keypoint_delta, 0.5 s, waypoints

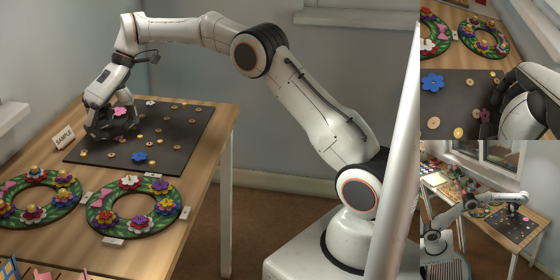R -269 659 1130, 12 99 -3, -79 8 -61, 24, tips 24 35 155, 24 98 156, 8 61 105, -14 57 94, -30 55 84. Base. Camera 683, -1 52 86, 100 2 0

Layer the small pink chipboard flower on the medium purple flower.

R501512499494500493509499504t500506500i500492500m500500500r500500500l501500500 B500500500
